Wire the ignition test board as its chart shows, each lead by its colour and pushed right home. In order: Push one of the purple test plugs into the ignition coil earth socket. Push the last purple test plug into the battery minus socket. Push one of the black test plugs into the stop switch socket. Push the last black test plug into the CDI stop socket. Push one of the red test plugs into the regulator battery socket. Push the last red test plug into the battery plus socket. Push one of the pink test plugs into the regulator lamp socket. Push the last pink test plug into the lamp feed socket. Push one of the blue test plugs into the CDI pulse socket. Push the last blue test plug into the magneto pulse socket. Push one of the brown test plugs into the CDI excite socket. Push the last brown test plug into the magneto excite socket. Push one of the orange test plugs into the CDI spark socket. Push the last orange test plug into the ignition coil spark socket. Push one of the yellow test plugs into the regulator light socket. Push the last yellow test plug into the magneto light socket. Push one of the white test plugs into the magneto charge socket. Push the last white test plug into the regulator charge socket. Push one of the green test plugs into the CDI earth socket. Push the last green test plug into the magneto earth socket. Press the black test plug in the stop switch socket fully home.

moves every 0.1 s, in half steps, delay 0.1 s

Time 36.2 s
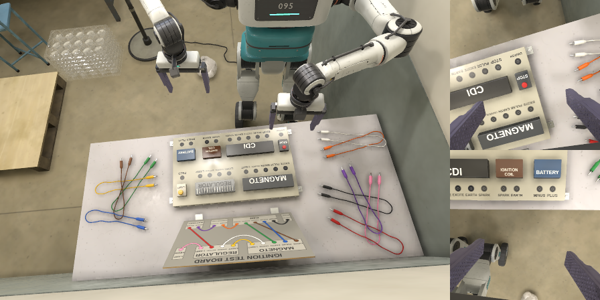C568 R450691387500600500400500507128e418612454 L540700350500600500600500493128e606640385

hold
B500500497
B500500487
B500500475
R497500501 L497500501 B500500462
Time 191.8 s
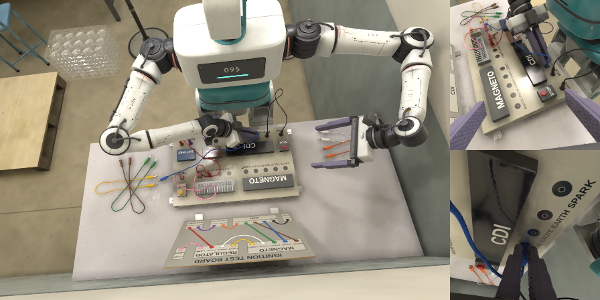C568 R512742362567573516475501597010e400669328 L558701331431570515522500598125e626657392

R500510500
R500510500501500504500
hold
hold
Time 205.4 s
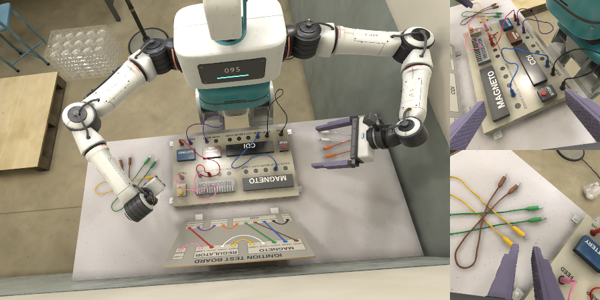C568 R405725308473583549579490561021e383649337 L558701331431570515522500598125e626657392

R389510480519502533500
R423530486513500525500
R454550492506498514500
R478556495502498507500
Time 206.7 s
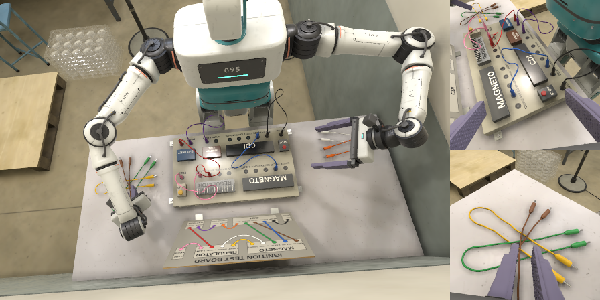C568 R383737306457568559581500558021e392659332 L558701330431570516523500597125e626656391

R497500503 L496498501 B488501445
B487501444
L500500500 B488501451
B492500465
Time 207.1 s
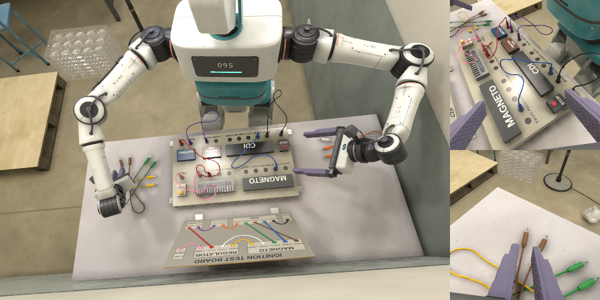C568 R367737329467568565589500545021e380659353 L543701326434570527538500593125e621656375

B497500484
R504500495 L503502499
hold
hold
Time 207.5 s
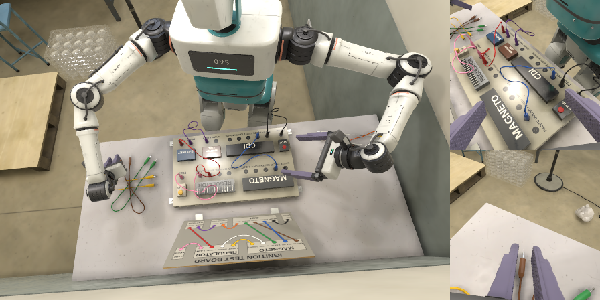C568 R362737339472569567592500539021e376659362 L538701324436571531544500590125e618656369

hold
hold
hold
hold
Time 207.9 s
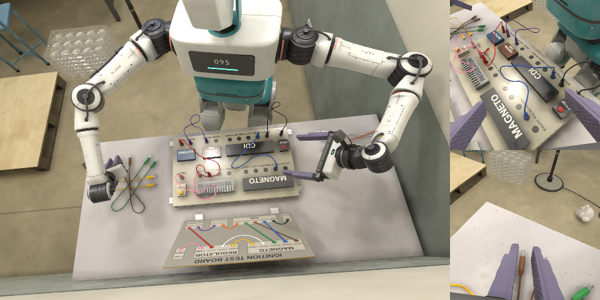C568 R362737338471568567592500540021e377659361 L538701324436570531543500590125e618656369

hold
hold
hold
hold
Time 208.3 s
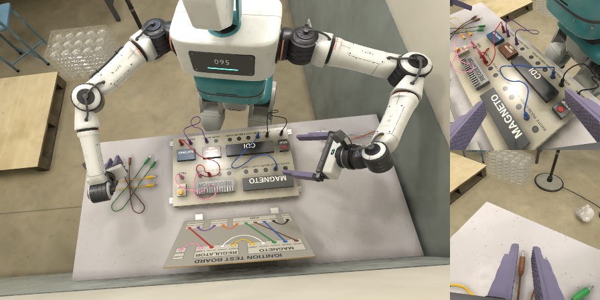C568 R362737338471568567592500540021e377659361 L538701324436570531543500590125e618656369

hold
hold
hold
hold
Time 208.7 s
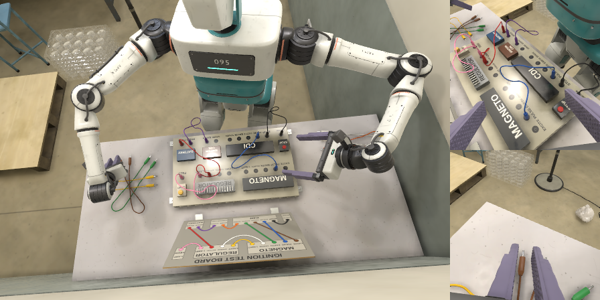C568 R362737338471568567592500540021e377659361 L538701324436570531543500590125e618656369

hold
hold
hold
hold
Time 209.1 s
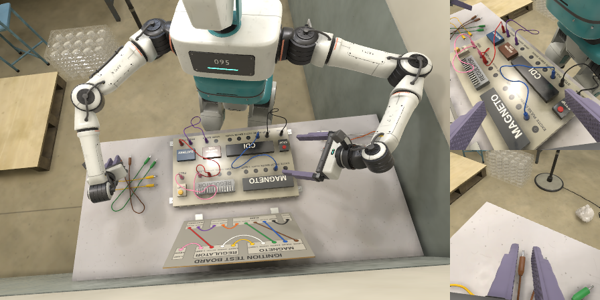C568 R362737338471568567592500540021e377659361 L538701324436570531543500590125e618656369

hold
hold
hold
hold
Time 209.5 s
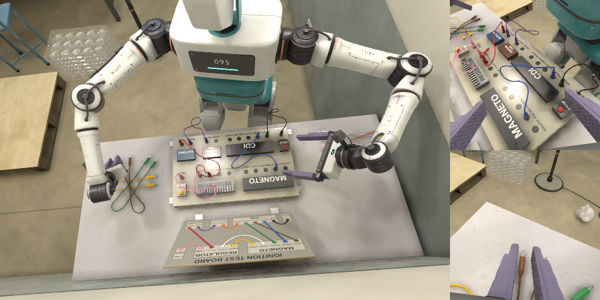C568 R362737338471568567592500540021e377659361 L538701324436570531543500590125e618656369

R500518500
R501536498
R501550498
R503552499
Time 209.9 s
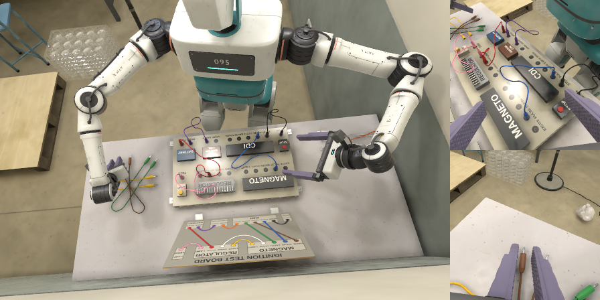C568 R362742338471568567592500540021e378661360 L538701324436570531543500590125e618656369

R503544499
R501530498500498500479
R500516500
hold
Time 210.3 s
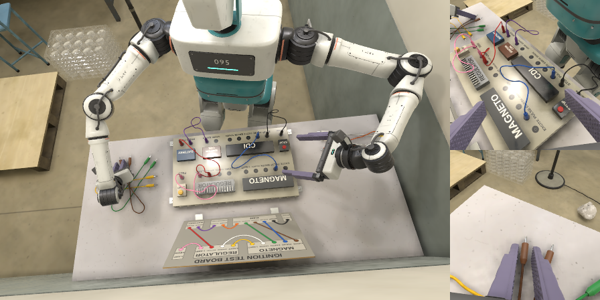C568 R362750338471568567592500540021e381668359 L538701324436570531543500590125e618656369

hold
hold
hold
R500498500 L500500500500498500460
R500482500 L505500504506492495460
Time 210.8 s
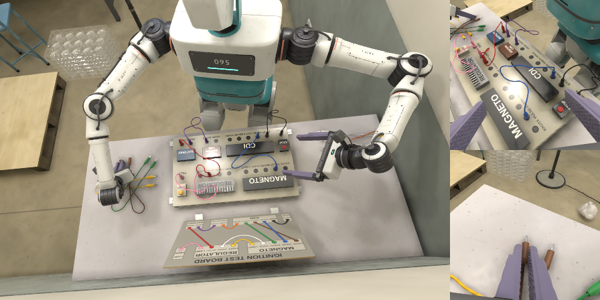C568 R362751338471568567592500540010e381668359 L538701324436570531543500590125e618656369

R504462501498500499500 L511500506513482492460
R524442503498498493500 L518500510523468488500
R549430509498498485500 L525500514530456484460
R571424514498496479500 L529500515535448482460
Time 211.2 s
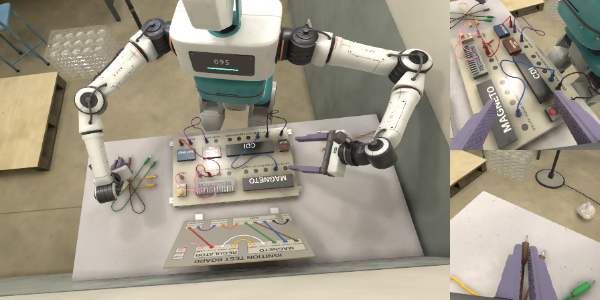C568 R366741339472570566591497541010e377662361 L541701326436571528526486596085e619657372

R584422518500494475500 L531500516538444480460
R593428519499492470500e485444520 L531502516537442482460
R601436519496492467500e491444516 L531502516537442482460
R611450520493490462500 L531500516538442485500
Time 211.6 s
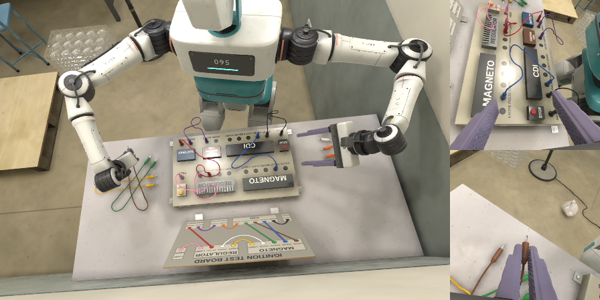C568 R385725342483576562586481547010e372651366 L547701329435574520481459589077e622657382

R617466522492486458500 L531500516538442485460
R621482522490484453500 L531502516540442487476
R624492520486484452500 L531500516539442489500
R626498521484482451500 L531500516539440489500e500506546
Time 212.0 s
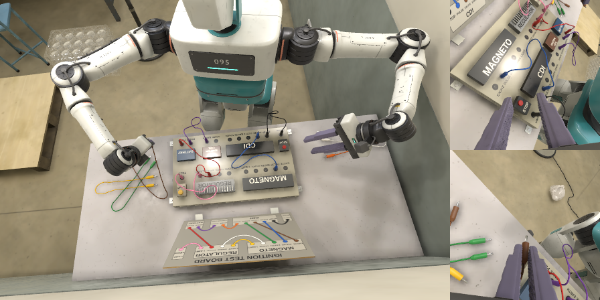C568 R410719347501584555571460559010e369646371 L554702333436575514443441557028e624658393

R626498521482482452500 L531502516539440489500e500508546
R628496520477482453500 L533508517538440491500
R628496520475480454500 L533512517538440493500
R626496519472480456500 L531518516537440495500
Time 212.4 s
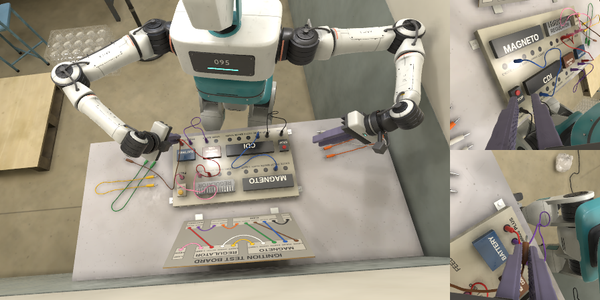C568 R437718352523587543545451575010e367649373 L561703337437577506423436507021e624659403

R627496517472480457500 L531526516537440497500
R627494517469482459500 L531534516537440497500e494496546
R627494517466482460500 L531540516537440497500e492496544
R627492517464482461500 L533546517538440499500e491488541
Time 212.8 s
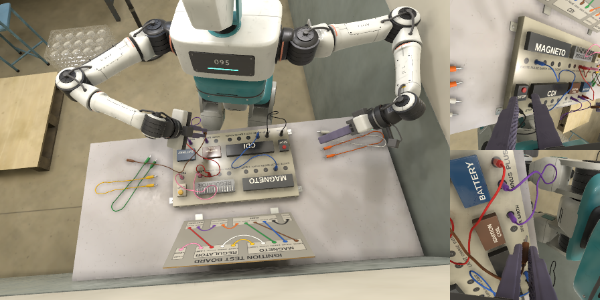C568 R464717356543586529520460590010e367653371 L568709340437578499431444455021e623657414

R627492517463482465500 L533550517537438501500e490484539
R623492516462482467500 L533550517535438503500e489488536
R617494516462484469500 L533550517535440503500
R594510513468488475500 L533550517537440503500
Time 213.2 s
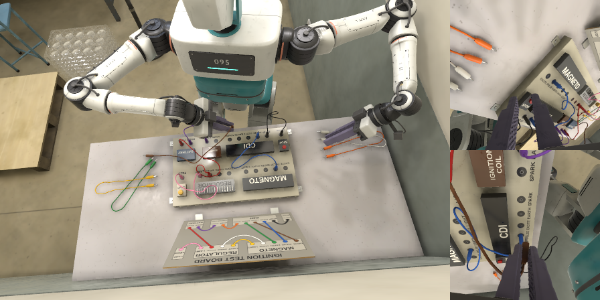C568 R490715360560579513499485599010e374655364 L575719344438578491462461416021e621655422

R568530509476492482500 L531550514536438505500
R541550504487496488500 L531550516536438507500e491484520
R516562503495498494500e513540493 L531550516533440508500e494490513
R504558501 L527550513527450507500e496492505
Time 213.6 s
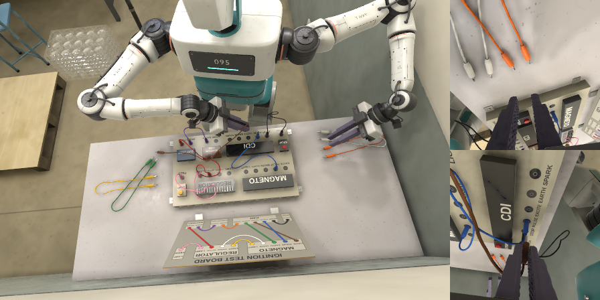C568 R502723362568573505493500600010e382662357 L582731347440578485507486401021e619650427

R500544500 L522552511522462505500e501496498
R500526500 L511550506512478502500
L504544501
L500526500500500500500
